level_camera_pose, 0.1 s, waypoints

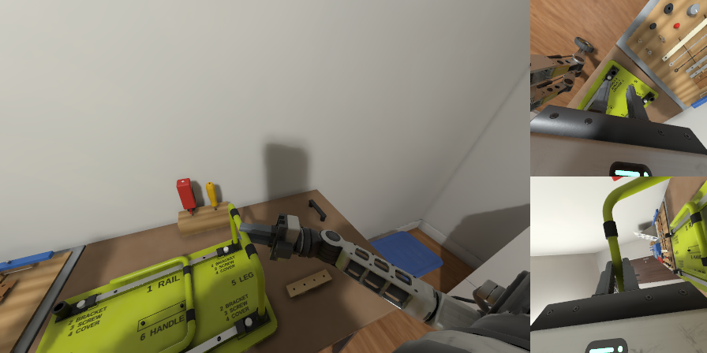R -50 342 278, -98 -17 7, -18 98 -9, 15. L -463 303 -45, 1 100 1, -74 0 67, 29. Base. Head -25 34. Camera 564, 0 55 83, 100 0 0
R487586320402483507482598491015 L384576239501600501426500567029 B500500500 E500500

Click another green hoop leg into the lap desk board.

R487589320402483506482598491000 L384576239500600500425500567029
